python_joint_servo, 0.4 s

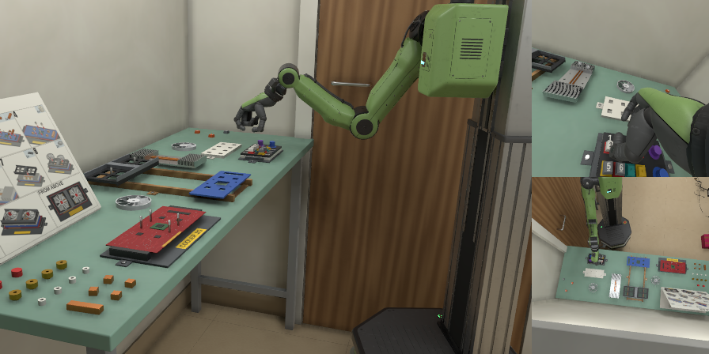R joints 26 9 101 -89 38, 609 -222 84, 13 22 -97, 83 -55 -1, 14, tips 17 26 106, 17 68 107, 7 43 74, -10 40 66. Torso joints 672. Base. Camera 621 1541 454, -4 -96 -28, -100 3 3
arm.servo_j([0.448, 0.160, 1.757, -1.545, 0.657])
arm.gripper.move(0.014)
arm.move_thumb(0.017, 0.026, 0.106)
arm.move_index(0.017, 0.068, 0.107)
arm.move_middle(0.007, 0.043, 0.074)
arm.move_ring(-0.010, 0.040, 0.066)
torso.move(0.672)
base.move(0.000, 0.000, 0.000)

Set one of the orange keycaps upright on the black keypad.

arm.servo_j([0.446, 0.162, 1.761, -1.546, 0.657])
base.move(0.000, 0.000, -0.209)
